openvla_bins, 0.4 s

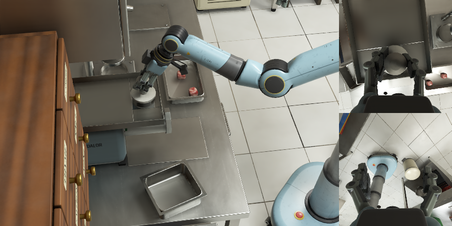R 499 -481 2021, 0 64 76, 61 -61 51, 104. L -98 -96 1593, -50 54 68, 4 -77 64, 35. Camera 2333, 1 -64 -76

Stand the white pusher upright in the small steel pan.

128 128 128 128 128 128 255 129 88 79 128 128 128 58
